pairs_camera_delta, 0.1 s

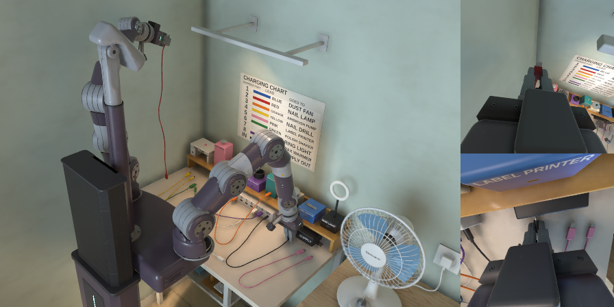R 234 322 1697, 14 75 65, 72 38 -58, 9. L -244 -421 1630, 38 -4 93, 87 36 -33, 15. Base. Camera 1154, 4 -86 -51

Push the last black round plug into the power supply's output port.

R: position x=-6 y=-6 z=-5 rotation rx=+0.0 ry=+0.0 rz=+0.1 grip=-9 | L: position x=-1 y=+0 z=+0 rotation rx=+0.0 ry=+0.1 rz=-0.1 grip=-15 | base forward=+0 left=+0 turn_left=+0.0
